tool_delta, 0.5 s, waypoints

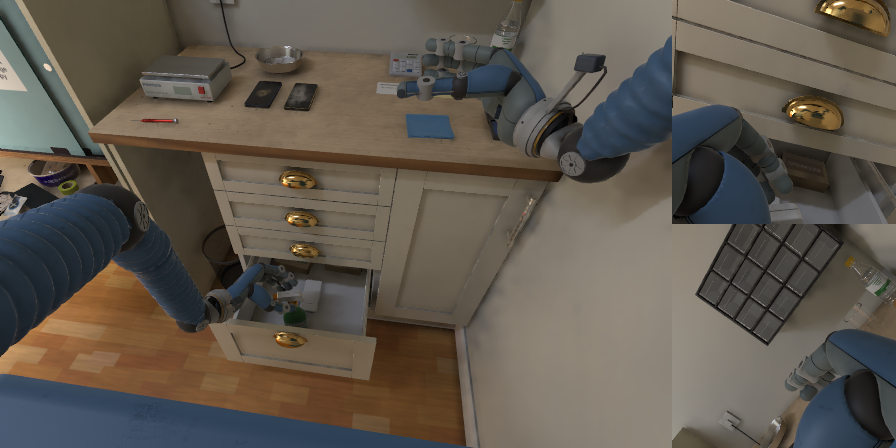R 162 265 648, -91 4 41, 41 -1 91, 154, tips 26 -17 196, 37 167 199, 7 168 200, -22 168 194. L -148 948 595, 74 67 8, 10 1 -100, 61, tips 27 -31 198, 37 -118 200, 7 -118 199, -22 -119 194. Head 8 46. Camera 1180, 0 72 69, 100 0 0

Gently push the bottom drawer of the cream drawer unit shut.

R500500500 L566529425507502493501t500500500i500500500m500500500r500500500
